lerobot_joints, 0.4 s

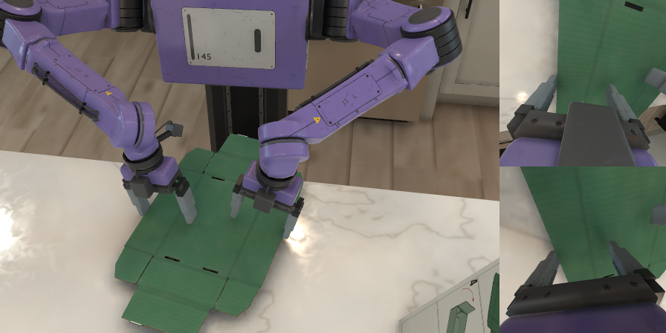R joints 116 32 64 98 92 77 -130, 512 -73 43, 5 19 -98, 25 95 19, 94. L joints 117 35 62 95 -36 -83 59, 517 110 44, -4 -18 -98, -24 -95 19, 94. Torso joints 713. Base. Camera 1260 197 928, -70 -10 -71, -12 99 -2
{"right_j1.pos": 116.3, "right_j2.pos": 32.0, "right_j3.pos": 63.8, "right_j4.pos": 98.5, "right_j5.pos": 92.4, "right_j6.pos": 77.5, "right_j7.pos": -129.5, "right_grip.pos": 100, "left_j1.pos": 116.9, "left_j2.pos": 34.6, "left_j3.pos": 61.5, "left_j4.pos": 94.6, "left_j5.pos": -35.7, "left_j6.pos": -83.4, "left_j7.pos": 59.4, "left_grip.pos": 100, "t1.pos": 712.6, "forward.pos": 0.0, "left.pos": 0.0, "turn_left.pos": 0.0}

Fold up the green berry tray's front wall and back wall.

{"right_j1.pos": 116.6, "right_j2.pos": 32.9, "right_j3.pos": 64.4, "right_j4.pos": 98.6, "right_j5.pos": 93.1, "right_j6.pos": 77.4, "right_j7.pos": -130.3, "right_grip.pos": 81, "left_j1.pos": 117.2, "left_j2.pos": 35.4, "left_j3.pos": 61.9, "left_j4.pos": 94.2, "left_j5.pos": -34.1, "left_j6.pos": -83.6, "left_j7.pos": 58.4, "left_grip.pos": 81, "t1.pos": 712.6, "forward.pos": 0.0, "left.pos": 0.0, "turn_left.pos": 0.0}
